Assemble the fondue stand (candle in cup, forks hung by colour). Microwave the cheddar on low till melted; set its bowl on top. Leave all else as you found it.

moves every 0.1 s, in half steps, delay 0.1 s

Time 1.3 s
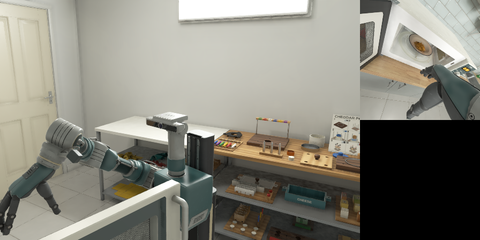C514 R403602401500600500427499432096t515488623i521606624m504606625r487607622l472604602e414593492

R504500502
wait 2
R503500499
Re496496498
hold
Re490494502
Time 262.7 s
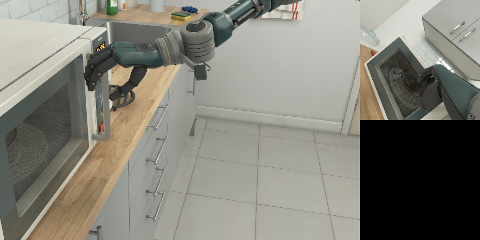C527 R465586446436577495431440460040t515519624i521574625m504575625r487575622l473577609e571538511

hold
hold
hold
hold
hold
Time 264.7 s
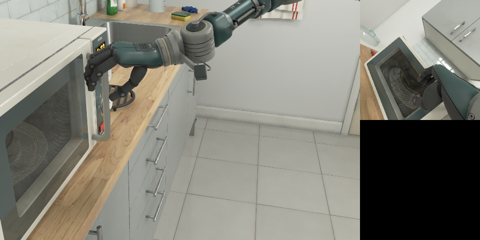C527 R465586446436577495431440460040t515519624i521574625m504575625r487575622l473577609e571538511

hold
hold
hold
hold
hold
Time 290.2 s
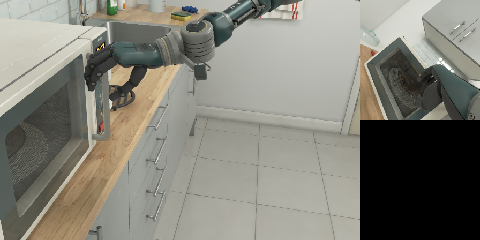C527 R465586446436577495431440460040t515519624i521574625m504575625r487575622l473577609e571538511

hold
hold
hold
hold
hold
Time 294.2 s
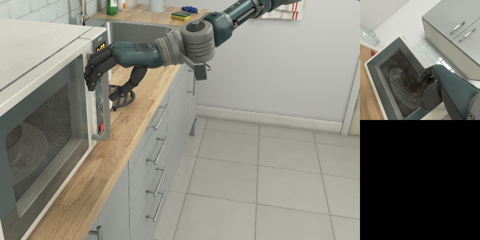C527 R465586446436577495431440460040t515519624i521574625m504575625r487575622l473577609e571538511

hold
hold
hold
hold
hold
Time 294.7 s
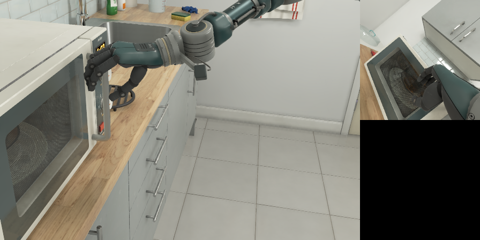C527 R465586446436577495431440460040t515519624i521574625m504575625r487575622l473577609e571538511

hold
hold
hold
hold
hold
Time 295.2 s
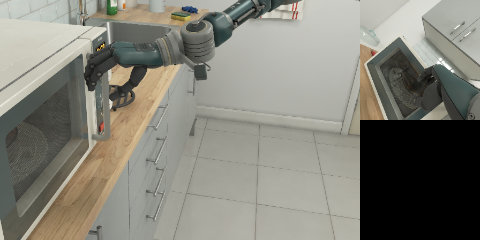C527 R465586446436577495431440460040t515519624i521574625m504575625r487575622l473577609e571538511

hold
hold
hold
hold
hold
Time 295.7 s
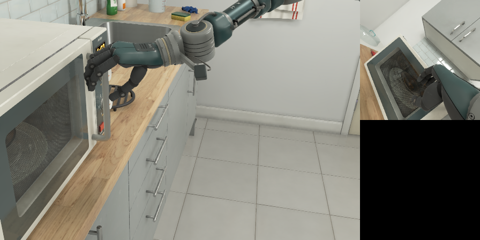C527 R465586446436577495431440460040t515519624i521574625m504575625r487575622l473577609e571538511

hold
hold
hold
hold
hold
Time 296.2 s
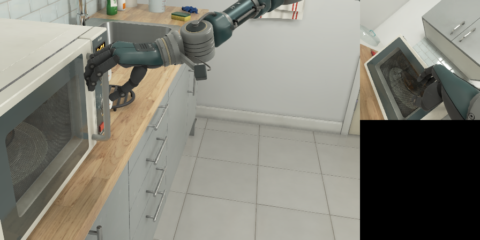C527 R465586446436577495431440460040t515519624i521574625m504575625r487575622l473577609e571538511

hold
hold
hold
hold
hold
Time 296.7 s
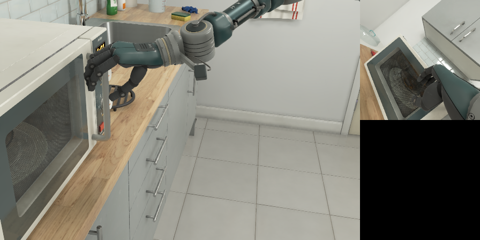C527 R465586446436577495431440460040t515519624i521574625m504575625r487575622l473577609e571538511

hold
hold
hold
hold
hold
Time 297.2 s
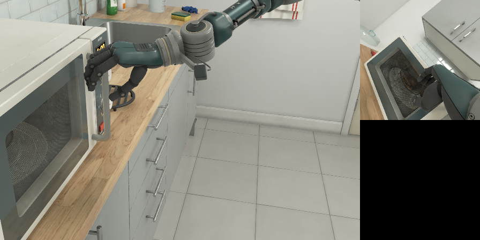C527 R465586446436577495431440460040t515519624i521574625m504575625r487575622l473577609e571538511

hold
hold
hold
hold
hold
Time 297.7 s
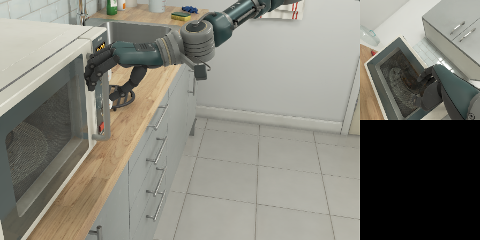C527 R465586446436577495431440460040t515519624i521574625m504575625r487575622l473577609e571538511

hold
hold
hold
hold
hold
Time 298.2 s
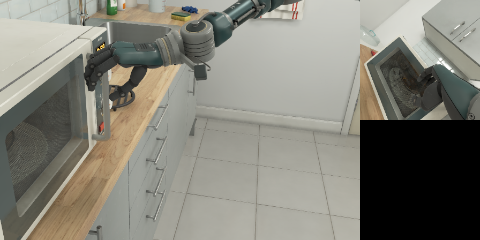C527 R465586446436577495431440460040t515519624i521574625m504575625r487575622l473577609e571538511

hold
hold
hold
hold
hold
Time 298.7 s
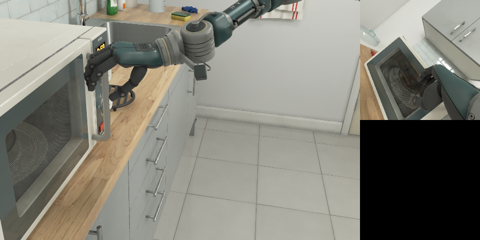C527 R465586446436577495431440460040t515519624i521574625m504575625r487575622l473577609e571538511

hold
hold
hold
hold
hold
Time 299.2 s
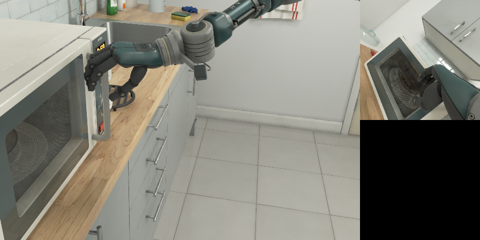C527 R465586446436577495431440460040t515519624i521574625m504575625r487575622l473577609e571538511

hold
hold
hold
hold
hold
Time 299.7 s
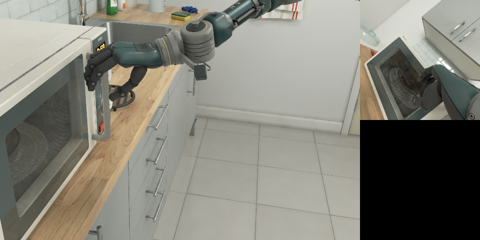C527 R465586446436577495431440460040t515519624i521574625m504575625r487575622l473577609e571538511

hold
hold
hold
hold
hold
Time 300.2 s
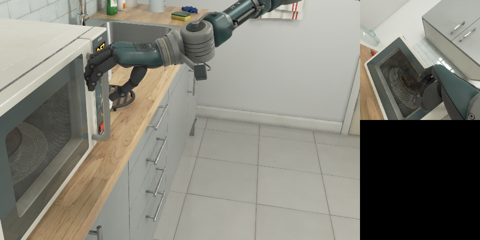C527 R465586446436577495431440460040t515519624i521574625m504575625r487575622l473577609e571538511

hold
hold
hold
hold
hold
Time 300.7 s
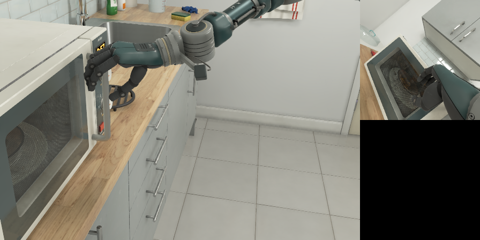C527 R465586446436577495431440460040t515519624i521574625m504575625r487575622l473577609e571538511

hold
hold
hold
hold
hold
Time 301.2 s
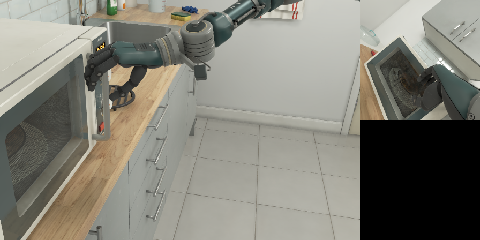C527 R465586446436577495431440460040t515519624i521574625m504575625r487575622l473577609e571538511

hold
hold
hold
hold
hold
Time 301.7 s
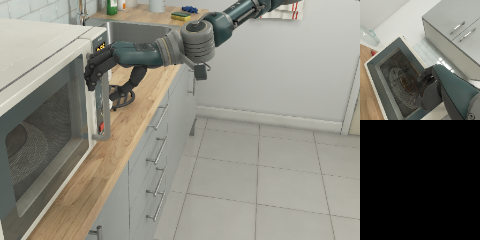C527 R465586446436577495431440460040t515519624i521574625m504575625r487575622l473577609e571538511

hold
hold
hold
hold
hold
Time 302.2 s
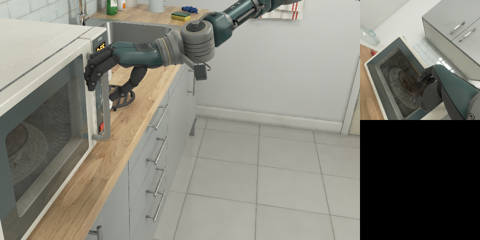C527 R465586446436577495431440460040t515519624i521574625m504575625r487575622l473577609e571538511

hold
hold
hold
hold
hold
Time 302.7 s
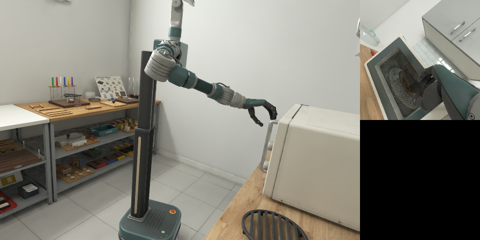C515 R604557493561577480579440510040t515519624i521574625m504575625r487575622l473577609e481509474

hold
hold
hold
hold
hold
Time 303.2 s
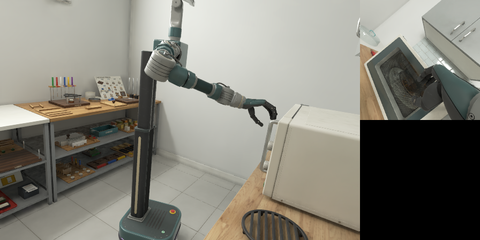C515 R604557493561577480579440510040t515519624i521574625m504575625r487575622l473577609e481509474

hold
hold
hold
hold
hold
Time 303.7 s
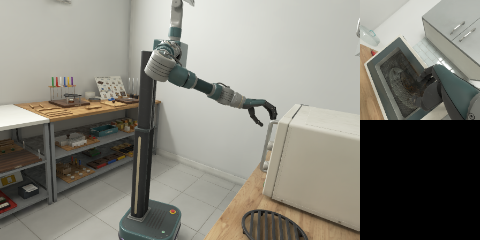C515 R604557493561577480579440510040t515519624i521574625m504575625r487575622l473577609e481509474

hold
hold
hold
hold
hold
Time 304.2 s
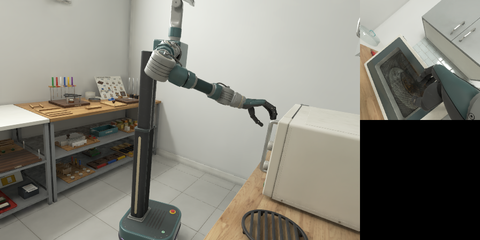C515 R604557493561577480579440510040t515519624i521574625m504575625r487575622l473577609e481509474

hold
hold
hold
hold
hold
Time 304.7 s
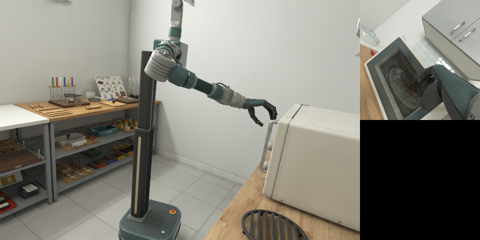C515 R604557493561577480579440510040t515519624i521574625m504575625r487575622l473577609e481509474

hold
hold
hold
hold
hold
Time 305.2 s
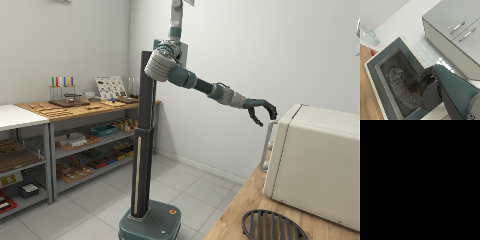C515 R604557493561577480579440510040t515519624i521574625m504575625r487575622l473577609e481509474

hold
hold
hold
hold
hold
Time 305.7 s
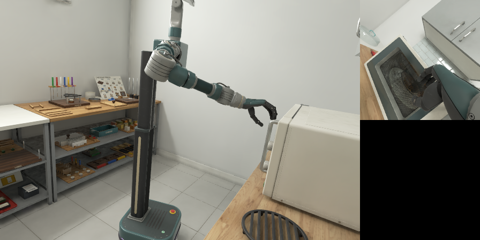C515 R604557493561577480579440510040t515519624i521574625m504575625r487575622l473577609e481509474

hold
hold
hold
hold
hold
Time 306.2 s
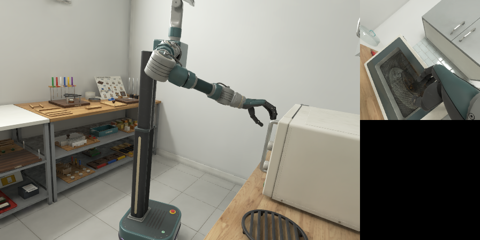C515 R604557493561577480579440510040t515519624i521574625m504575625r487575622l473577609e481509474

hold
hold
hold
hold
hold
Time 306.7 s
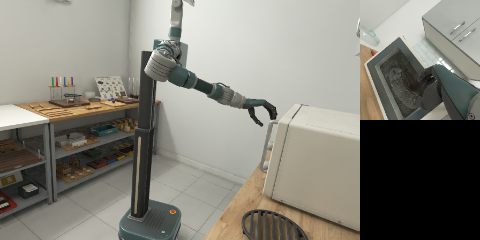C515 R604557493561577480579440510040t515519624i521574625m504575625r487575622l473577609e481509474

hold
hold
hold
hold
hold
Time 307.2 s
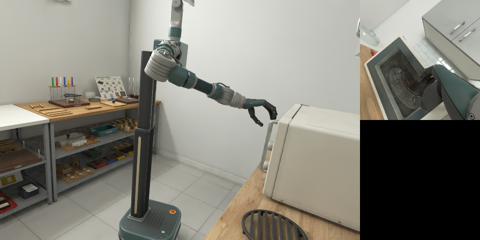C515 R604557493561577480579440510040t515519624i521574625m504575625r487575622l473577609e481509474

hold
hold
hold
hold
hold
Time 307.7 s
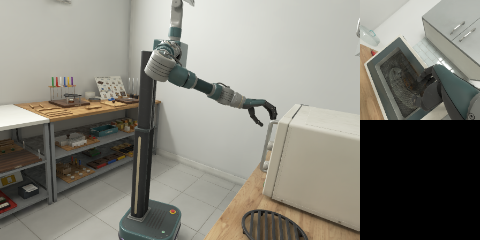C515 R604557493561577480579440510040t515519624i521574625m504575625r487575622l473577609e481509474

hold
hold
hold
hold
hold
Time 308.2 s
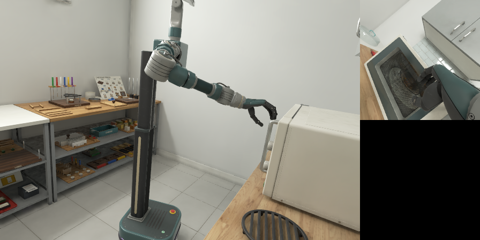C515 R604557493561577480579440510040t515519624i521574625m504575625r487575622l473577609e481509474

hold
hold
hold
hold
hold
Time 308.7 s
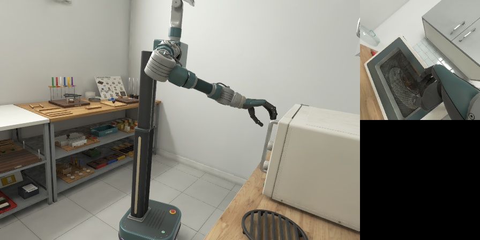C515 R604557493561577480579440510040t515519624i521574625m504575625r487575622l473577609e481509474

hold
hold
hold
hold
hold
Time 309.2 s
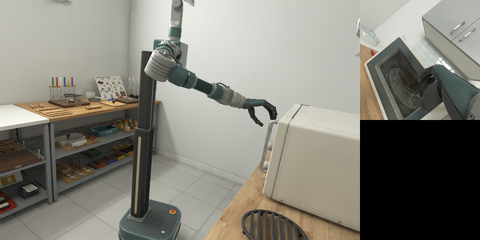C515 R604557493561577480579440510040t515519624i521574625m504575625r487575622l473577609e481509474

hold
hold
hold
hold
hold
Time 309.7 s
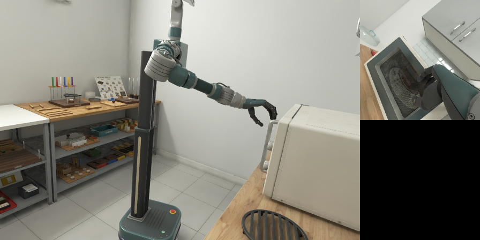C515 R604557493561577480579440510040t515519624i521574625m504575625r487575622l473577609e481509474

hold
hold
hold
hold
hold
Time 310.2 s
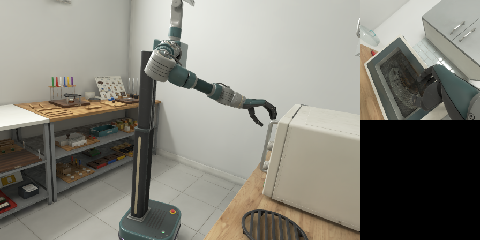C515 R604557493561577480579440510040t515519624i521574625m504575625r487575622l473577609e481509474

hold
hold
hold
hold
hold
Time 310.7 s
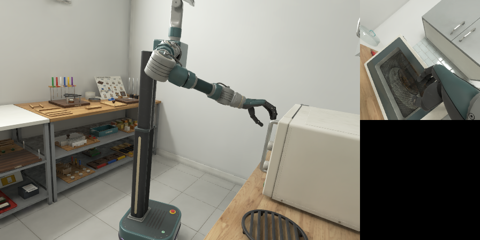C515 R604557493561577480579440510040t515519624i521574625m504575625r487575622l473577609e481509474

hold
hold
hold
hold
hold
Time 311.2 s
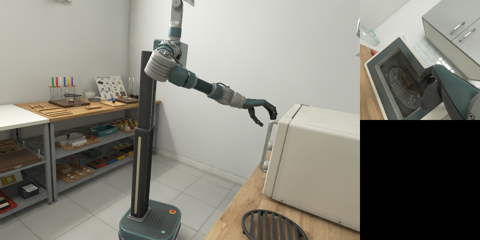C515 R604557493561577480579440510040t515519624i521574625m504575625r487575622l473577609e481509474

hold
hold
hold
hold
hold
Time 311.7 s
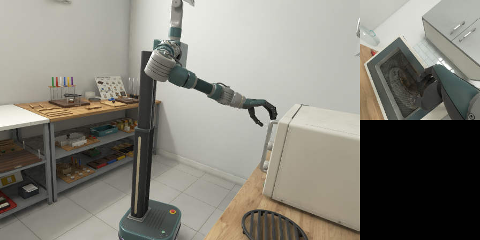C515 R604557493561577480579440510040t515519624i521574625m504575625r487575622l473577609e481509474

hold
hold
hold
hold
hold
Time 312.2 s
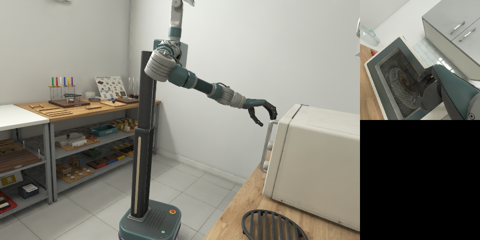C515 R604557493561577480579440510040t515519624i521574625m504575625r487575622l473577609e481509474

hold
hold
hold
hold
hold
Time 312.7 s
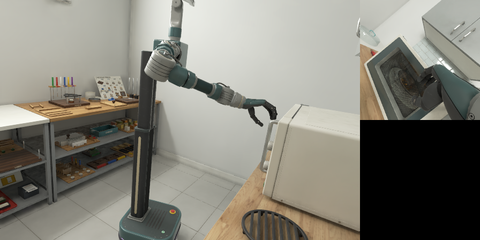C515 R604557493561577480579440510040t515519624i521574625m504575625r487575622l473577609e481509474

hold
hold
hold
hold
hold
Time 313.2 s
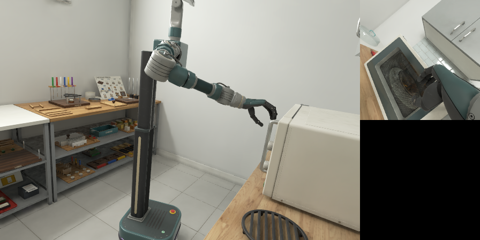C515 R604557493561577480579440510040t515519624i521574625m504575625r487575622l473577609e481509474

hold
hold
hold
hold
hold
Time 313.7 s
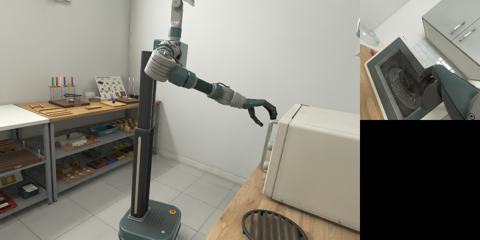C515 R604557493561577480579440510040t515519624i521574625m504575625r487575622l473577609e481509474

hold
hold
hold
hold
hold
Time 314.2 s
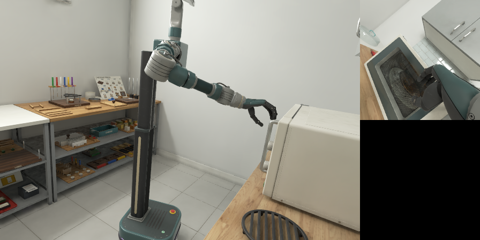C515 R604557493561577480579440510040t515519624i521574625m504575625r487575622l473577609e481509474

hold
hold
hold
hold
hold
